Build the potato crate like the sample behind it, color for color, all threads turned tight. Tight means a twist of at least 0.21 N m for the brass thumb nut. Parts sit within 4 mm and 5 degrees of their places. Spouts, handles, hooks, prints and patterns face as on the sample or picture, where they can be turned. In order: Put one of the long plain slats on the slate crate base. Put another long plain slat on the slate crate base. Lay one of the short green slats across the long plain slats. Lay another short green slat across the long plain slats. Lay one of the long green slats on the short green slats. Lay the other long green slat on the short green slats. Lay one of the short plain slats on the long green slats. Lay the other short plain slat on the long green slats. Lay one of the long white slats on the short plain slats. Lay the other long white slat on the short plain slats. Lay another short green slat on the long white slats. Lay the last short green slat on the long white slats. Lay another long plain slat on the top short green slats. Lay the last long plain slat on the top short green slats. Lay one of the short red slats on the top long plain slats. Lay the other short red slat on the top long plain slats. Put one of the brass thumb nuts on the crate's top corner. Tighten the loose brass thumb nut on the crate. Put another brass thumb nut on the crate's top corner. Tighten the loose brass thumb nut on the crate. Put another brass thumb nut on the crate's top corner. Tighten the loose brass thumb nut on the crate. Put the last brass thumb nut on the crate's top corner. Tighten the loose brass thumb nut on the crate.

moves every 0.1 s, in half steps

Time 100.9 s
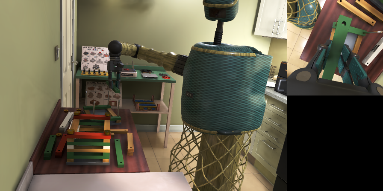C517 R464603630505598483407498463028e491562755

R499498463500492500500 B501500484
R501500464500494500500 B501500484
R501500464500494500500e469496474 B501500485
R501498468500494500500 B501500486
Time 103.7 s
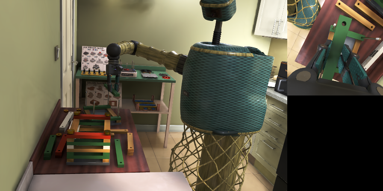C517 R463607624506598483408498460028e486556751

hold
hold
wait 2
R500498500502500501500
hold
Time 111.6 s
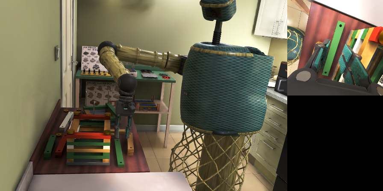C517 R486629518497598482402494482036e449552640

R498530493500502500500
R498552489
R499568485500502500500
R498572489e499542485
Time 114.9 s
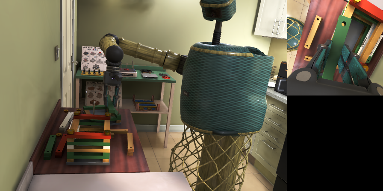C517 R466601545498598481403494476028e450542672

R445506590502492501500e510516598
R446508589502494501500e514518595
R446508589502494501500e517518592
R445508590500494500500
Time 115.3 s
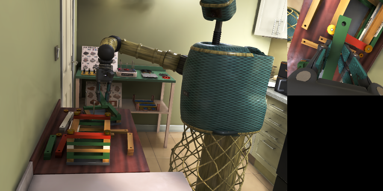C517 R454603565499598481405494471028e454546694

R445506590500494500500
R445506590502494501500
R446506589502494501500e528520574
R446508587502494501500
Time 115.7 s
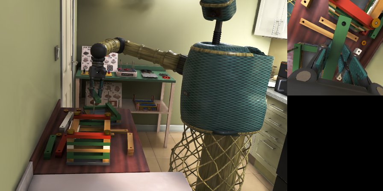C517 R442605586500598481406494466028e460550713

R446508587502494501500
R447506585500494500500
R456506573500494500500
R466506556502494501500
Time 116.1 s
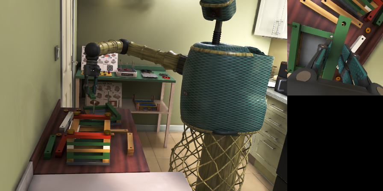C517 R432607603501598481408494461028e468553727

R477502538
R484500526e509512516
R492500516e505508508
R495502509e503500503
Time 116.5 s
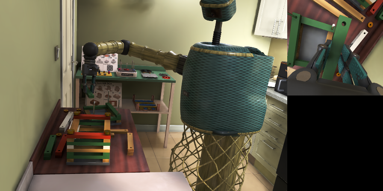C517 R429607609501598482408494461028e470555732

R497500503e501500503
R500498500500498500500
hold
hold
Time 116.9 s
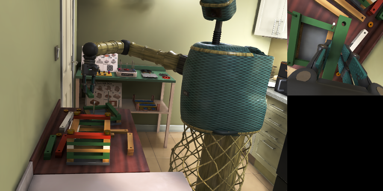C517 R428607609502598482409494460028e470555732

R512504502
R521508506
R522516508
R517520506
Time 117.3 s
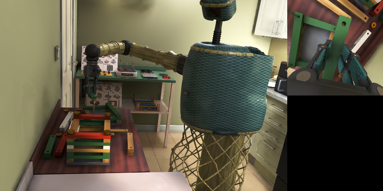C517 R432610611502598482409494460028e472555734

R510522502
R504520500
R502516501
R500512500
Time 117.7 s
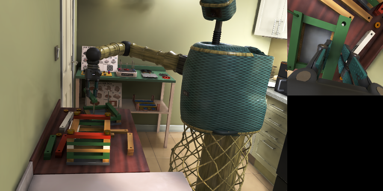C517 R433614611502598482409494460028e472557735

hold
hold
hold
hold
R503502499502500505500
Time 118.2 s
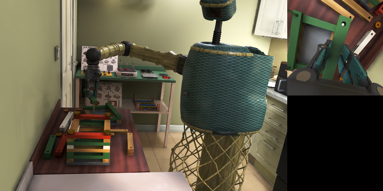C517 R433615611502598482409494460028e472557735

R505506498503500510500
R505516498502500507500
R503526499
R500538500500500496500
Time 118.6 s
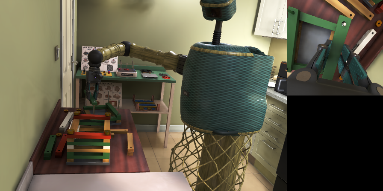C517 R433618611497598483409490460028e472558735

R498546499497500490500
R498554499498500493500e497528501
R500558500
R501558498
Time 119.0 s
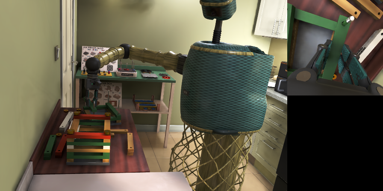C517 R433630611502598482409494460028e471563734

R501552498
R500538500
R500526500
R501514498
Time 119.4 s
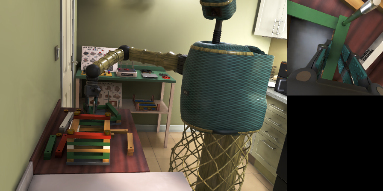C517 R433639611502598482409494460028e471565734

R501508498
hold
R500502500
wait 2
R500502500500500500518
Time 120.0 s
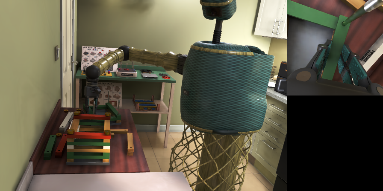C517 R433640611502598482409494460028e471566734

hold
hold
hold
R503490499
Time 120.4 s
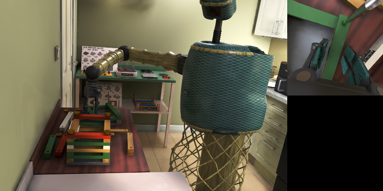C517 R433641611502598482409494460046e471566734

R503478499
R503458497
R504434495
R511416489500502500500
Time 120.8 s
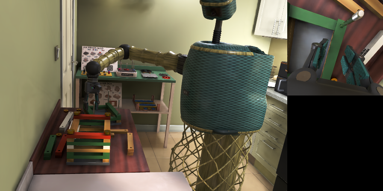C517 R433632610502598481409494460046e471562734

R521406478e494470487
R533406463503504499500e487470478
R547418449501508498500
R558436436501508498500
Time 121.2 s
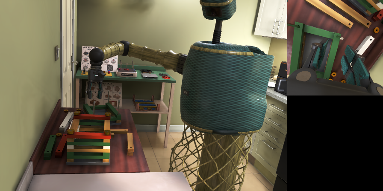C517 R440612603501598482407494464046e469555730

R567456429501508498500
R572474422501510498500
R574488421501510496500e466486432
R574496421501510496500
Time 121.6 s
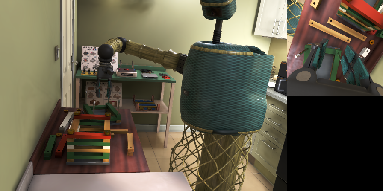C517 R455605586501598483405496470046e462549716

R574506421499512497500
R575512419499512497500
R574518421501510498500e470494414
R574526423499510497500e473506407
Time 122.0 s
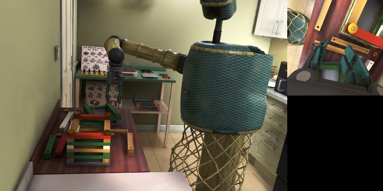C517 R471608569501599483402497479046e455546698

R571534424499510497500e476510405
R570540428499510497500
R569546430499510497500
R561544435499510497500
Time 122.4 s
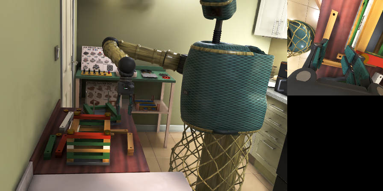C517 R486616552501599483401499487046e450548676

R549538448499508497500
R537530463498506499500e495520445
R524522475500504500500
R514514484
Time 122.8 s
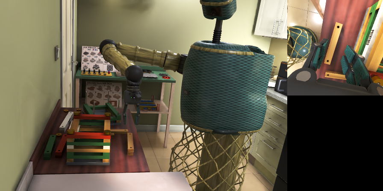C517 R495623543501599483400500492046e448551663

R508508490498502499500
R504504495
R503502499
hold
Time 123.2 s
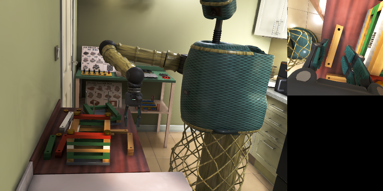C517 R496625542501598482400500493046e448552661

hold
R501512498
R500530500e501522496
R500552500e500534496
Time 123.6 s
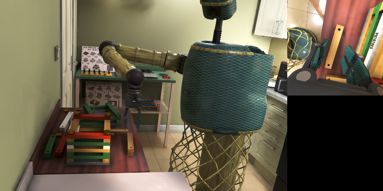C517 R496628542501598482400500493046e448554661

R498568499e496542492
R498568499e498540493
R503566499e498540495
R502552501
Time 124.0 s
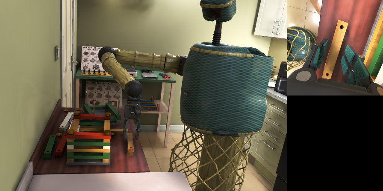C517 R496643542501598483400500493046e447564659

R500530500
R502520501
R500512500
hold
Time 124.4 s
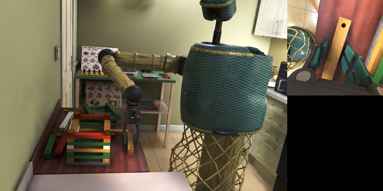C517 R496648542501598482400500493046e447566659

hold
R501498498500500500460
R501500498500500500460
R500500500500500500460
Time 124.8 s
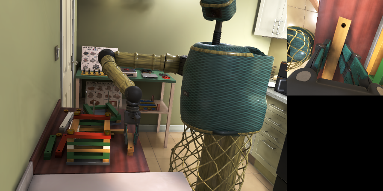C517 R496648541501598482400500493027e447566659

R500500500500500500472
hold
hold
R502486501
R502468501
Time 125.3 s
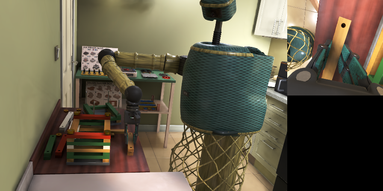C517 R496647542501598482400500493027e447565659

R499444502500502500500
R496426505502504501500e501458513
R491408512502510501500e503454520
R486400520500518500500
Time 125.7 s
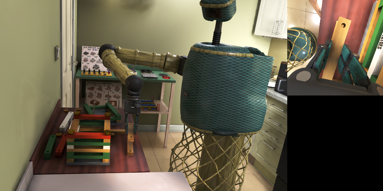C517 R495632543500598483400500497027e448557662

R476406530500526500500
R471420538501532498500
R466436545501536498500
R465452549502538501500e511474557
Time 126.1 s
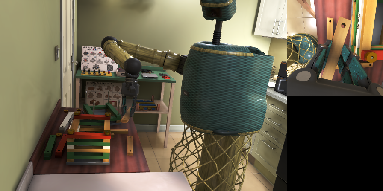C517 R489614551497598482402500520027e450545674

R464464551502538501500
R461470552500538500500
R458476555500538500500
R458482555502538501500
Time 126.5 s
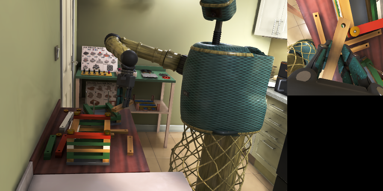C517 R480607563492598484412500547027e453542688

R457488557502538501500e516496561
R457492559502538501500e516504559
R456496560500536500500
R456498560500536500500
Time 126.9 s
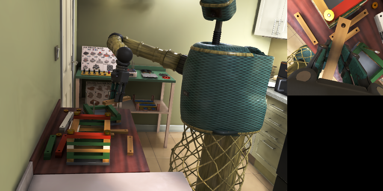C517 R471605576488598487429500570027e457542702

R456502560502538501500
R457506559502536501500
R462506550500530500500
R470504540500524500500e514516537
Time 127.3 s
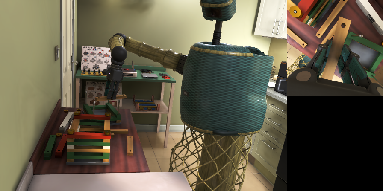C517 R462606589485598491450501587027e462543714

R479504528502518501500e508514524
R487504519502512501500e506504517
R492502510500506500500
R496500505500504500500
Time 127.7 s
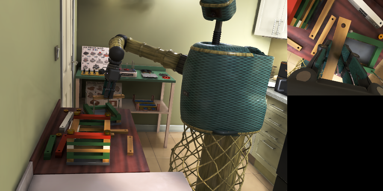C517 R458607594484599493459500591027e464545718

hold
R500498500
hold
hold
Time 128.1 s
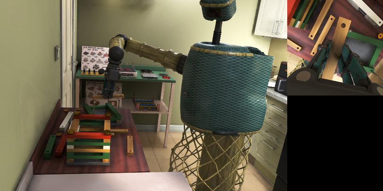C517 R458607595484599493460500592027e464545719

R497502507
R491504518
R488508527
R489510530
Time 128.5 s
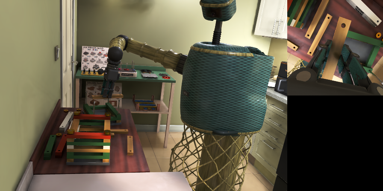C517 R456608599484599493460500592027e466546722

R492516522
R496520511
R499520504
R500518500
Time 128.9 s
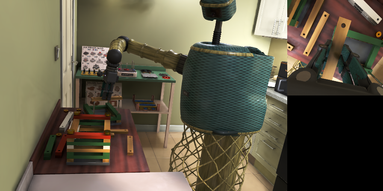C517 R455613602484599493460500592027e467548726

R501514498
R501510498
hold
hold
hold
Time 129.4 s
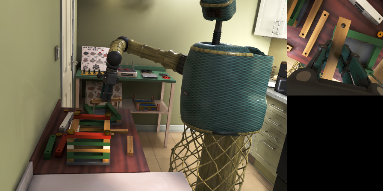C517 R455615602484599493460500592027e467549725

R499502502498500495500
R497506503496500492500
R497518501498500495500
R500532500
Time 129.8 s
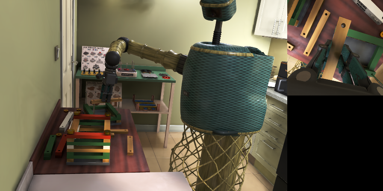C517 R454616602488599491460504591027e468550727

R503544499502500505500e493522491
R503552499504500508500
R503558499504500506500
R503558499
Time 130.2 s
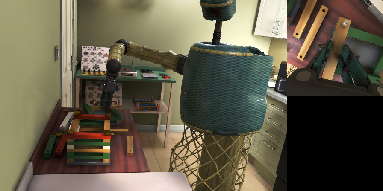C517 R455627602484599493460500591027e466554725

R503546499
R501532498
R500520500
R502512501
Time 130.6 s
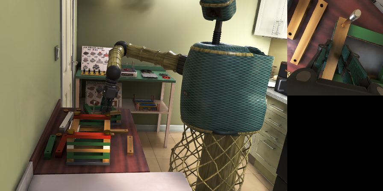C517 R455635602484599493460500591027e465557724

R503506499
hold
hold
R500500500500500500519
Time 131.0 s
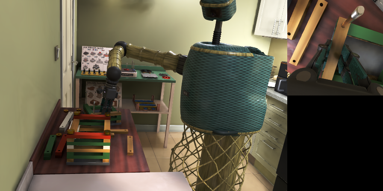C517 R455636602484598493460500591027e465557724

hold
hold
hold
R501496498
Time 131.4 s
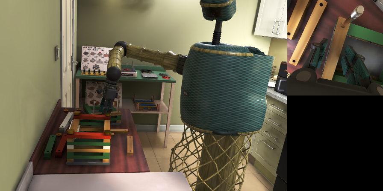C517 R455636602484598493460500592047e465558724

R501484498
R503470497500498500500
R513460483500490500500e496490492
R523456468500482500500
